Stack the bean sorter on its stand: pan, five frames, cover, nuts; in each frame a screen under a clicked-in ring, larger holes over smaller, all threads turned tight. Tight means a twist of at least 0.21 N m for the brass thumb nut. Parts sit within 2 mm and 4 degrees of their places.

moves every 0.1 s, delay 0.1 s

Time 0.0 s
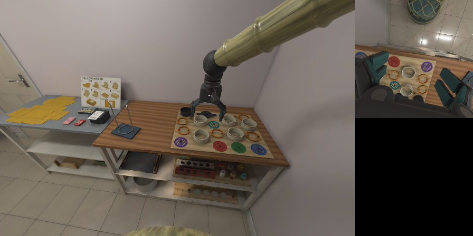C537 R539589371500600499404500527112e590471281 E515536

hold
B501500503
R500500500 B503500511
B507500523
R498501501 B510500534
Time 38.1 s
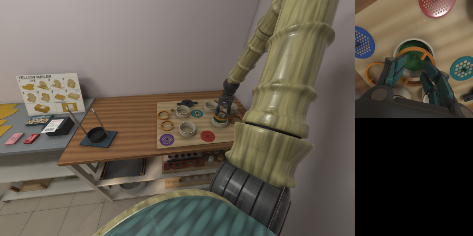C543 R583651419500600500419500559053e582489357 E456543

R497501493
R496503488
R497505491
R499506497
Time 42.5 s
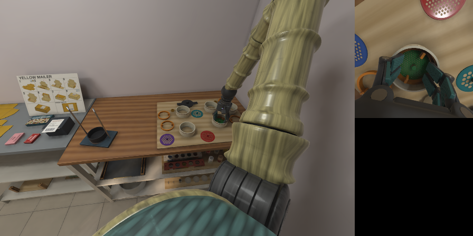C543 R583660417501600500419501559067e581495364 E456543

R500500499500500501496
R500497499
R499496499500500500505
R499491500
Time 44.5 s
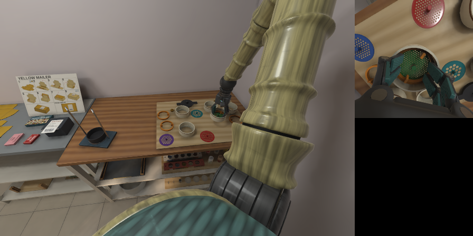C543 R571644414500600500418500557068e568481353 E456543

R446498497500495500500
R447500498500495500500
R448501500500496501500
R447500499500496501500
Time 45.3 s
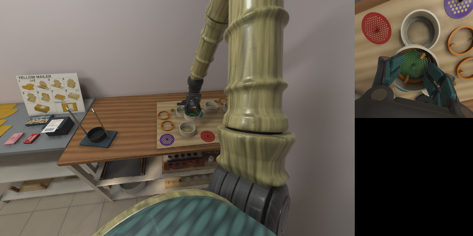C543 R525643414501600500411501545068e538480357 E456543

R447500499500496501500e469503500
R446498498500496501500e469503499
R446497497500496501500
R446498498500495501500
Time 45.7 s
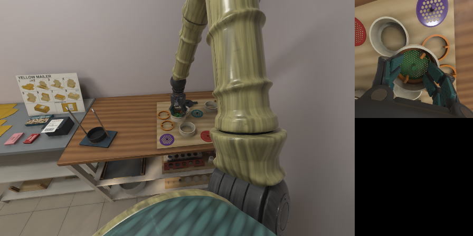C543 R501643413501600500408501539068e522482357 E456543

R447499499500496501500
R447500498500496501500
R446499498501495501500
R446498498501495500500
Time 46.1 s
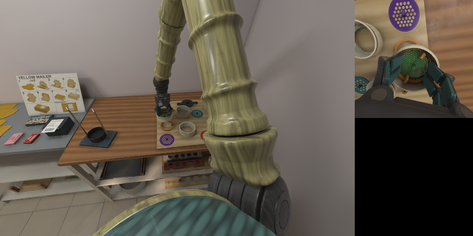C543 R478643412500600500406501533068e507484355 E456543

R447498498500496500500
R446499498500496501500
R447500499500496501500e475511499
R447499498500496501500
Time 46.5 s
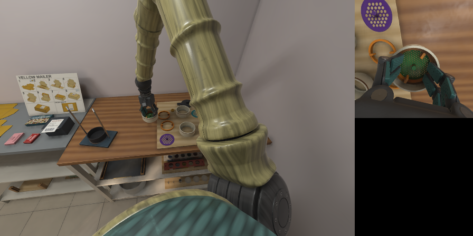C543 R454643412501600500404501527068e493489353 E456543

R446499498500496501500
R446498498500495501500
R447499499500495500500
R448499499501496500500
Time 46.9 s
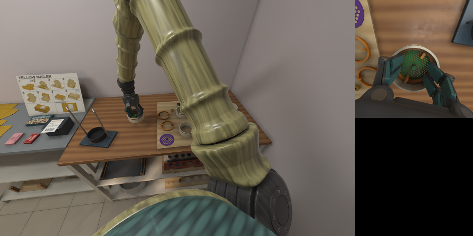C543 R430643411500600499402501520068e481495352 E456543

R446499499501497501500
R447499500500497501500
R447499502500497501500
R448500504
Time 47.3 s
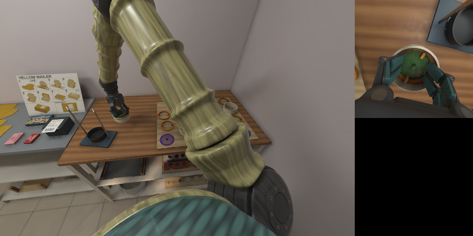C543 R407643412501600500401501515068e468504350 E456543

R448500501e476525499
R450500495500499501500
R463500480
R476500463e487495482
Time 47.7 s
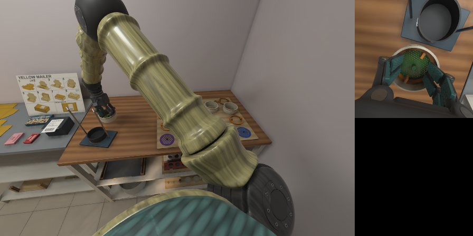C543 R385643410500600499401500513068e458513347 E456543

R487500454e492487479
R493500454501500500500e494485477
R495500462
R497501471
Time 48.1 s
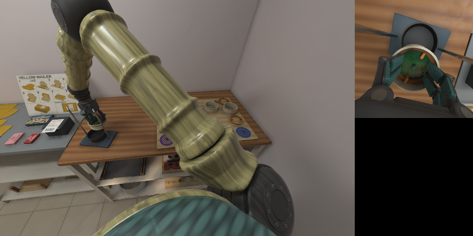C543 R379644392500600500401500513068e454507338 E456543

R498500485
R500500494
hold
hold
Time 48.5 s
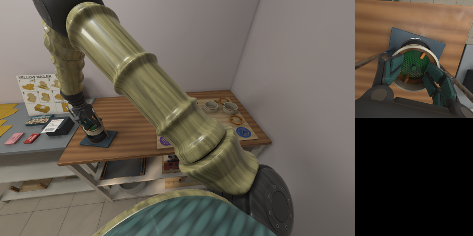C543 R378644386500600500401500513068e453506335 E456543

hold
R500499500
R500500497
R499502490
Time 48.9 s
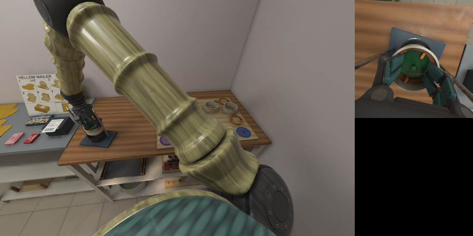C543 R378644385500600500401500513068e453506335 E456543

R499504488
R499505494
R500506499
R500506501
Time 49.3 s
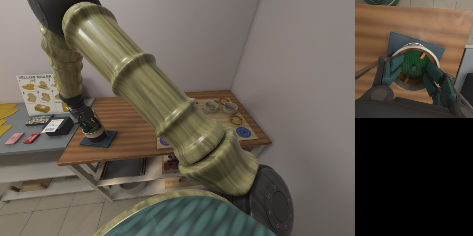C543 R378647383500600500401500513068e452507334 E456543

R500505500
R500504499
R500502499
hold
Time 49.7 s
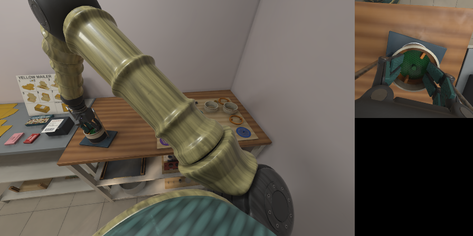C543 R378649383500600500401500513068e451508335 E456543

R500500500500500500490
R500499500500500500490
R500499499500500500490
hold
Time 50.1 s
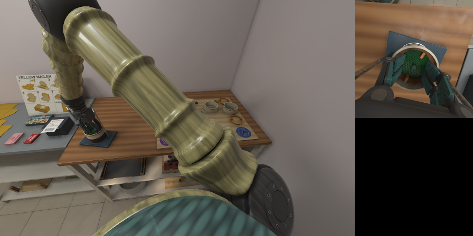C543 R378648383500600500401500513059e451508335 E456543

hold
R500500500
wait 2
R500486500500500500492
R501474504
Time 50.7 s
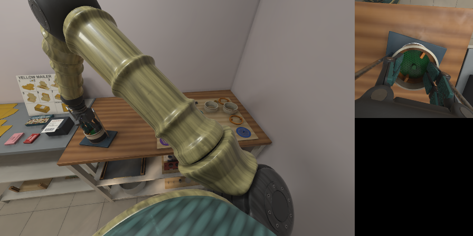C543 R378648382500600500401500513060e452506334 E456543

R503474521
R506485539
R507495552
R509500554
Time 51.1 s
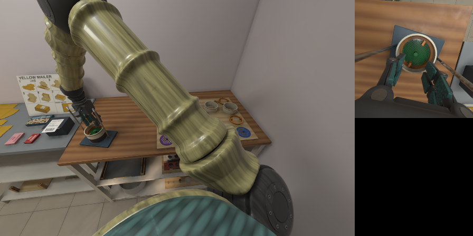C543 R379639394500600500401500513052e457507341 E456543

R519500546
R530499536
R543500518501501500500e526486515
R551501501500502500500e530475506
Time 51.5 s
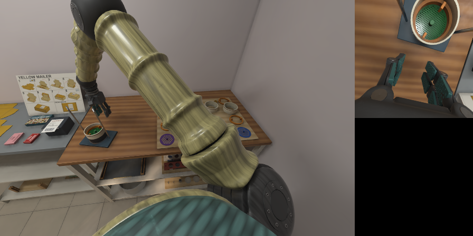C543 R390639413500600500401500513052e465508350 E456543

R553500491500503500500e528472499
R553500489500505500497
R553502490500507500500
R554503492500509499497
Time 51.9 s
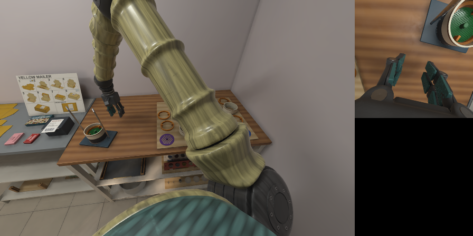C543 R413640410499600500402499519049e477496350 E456543

R554503492500510499500
R552503491500510499500
R553504491500510499500
R554504491499511500497
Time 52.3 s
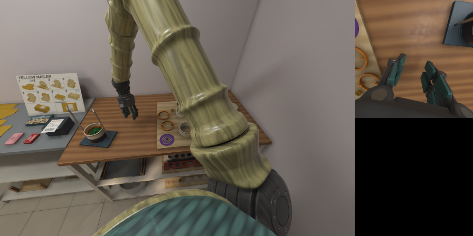C543 R437641406500600501406500534048e487488348 E456543

R554503491499511500500
R554503491500510499500e525488501
R552503491500510499500e524489501
R553504491500511499496
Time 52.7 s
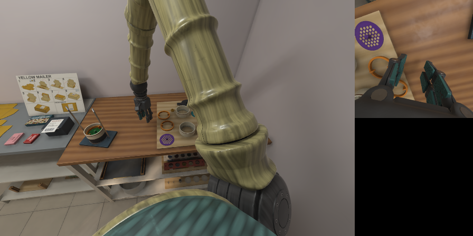C543 R460643402499600500413499548045e498482349 E456543

R554504492500511499500
R553504492499510499500
R553504491499510499500
R552503491500510500497
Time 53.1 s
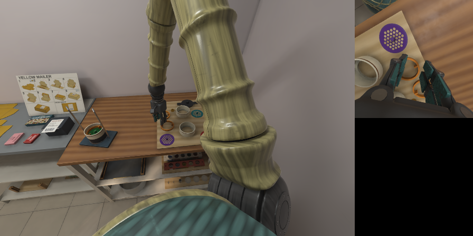C543 R484645398500600500421500562041e510479350 E456543

R552503492500511500500
R554503492500511499500
R554504492500510499500
R553504491500510499497
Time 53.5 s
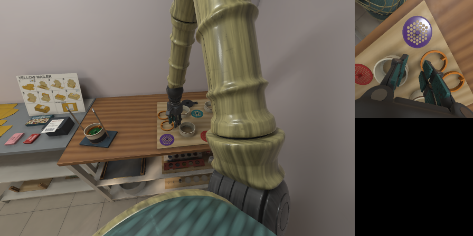C543 R508646394499600500433500574038e523477351 E456543

R553504491500510499500
R553503492500510499500
R553503492500511499500
R553504492500511499497
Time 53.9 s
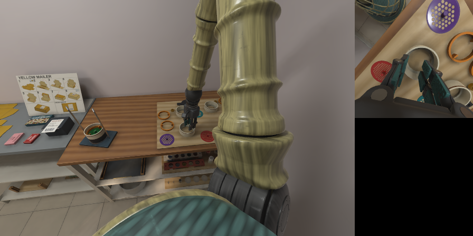C543 R531648390499600500445500584035e538476352 E456543

R553505491500510499500e536502502
R550507493500509499500
R541511494500507499500
R528514496500504499500
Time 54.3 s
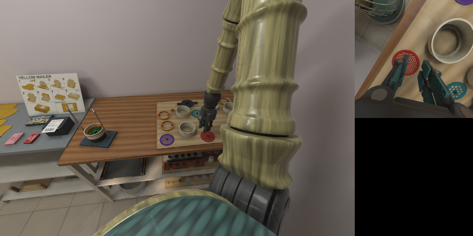C543 R553651387499600500458500591032e554478354 E456543

R514510498500502499500
hold
hold
hold
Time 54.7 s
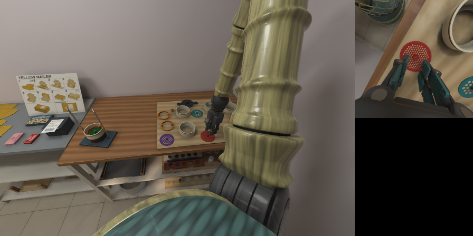C543 R559654385500600500461500592032e556480355 E456543

R500510501
R500520502
R500523502
R500518501
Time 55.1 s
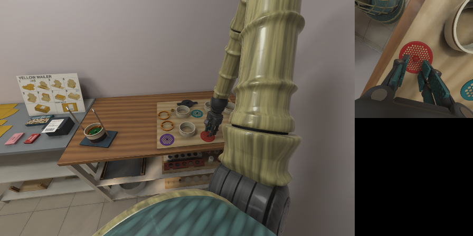C543 R559660386500600500461500592032e556485361 E456543

R499509499
R499502498
hold
hold
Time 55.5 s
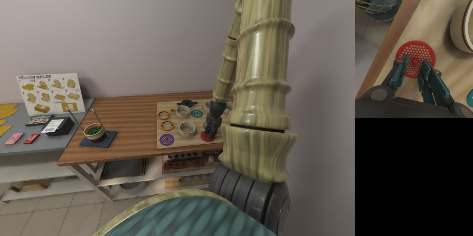C543 R559664386500600500461500592032e557488364 E456543

R500500500500500500468
hold
hold
hold
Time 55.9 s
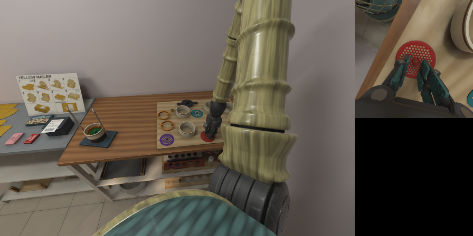C543 R559664386500600500461500592011e557488364 E456543

hold
hold
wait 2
R499485499
R498471500
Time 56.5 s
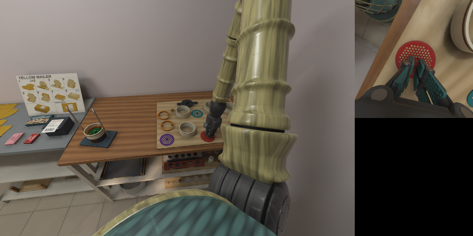C543 R559663386500600500461500592011e557486362 E456543

R491463502
R481463506
R466477513
R455493518
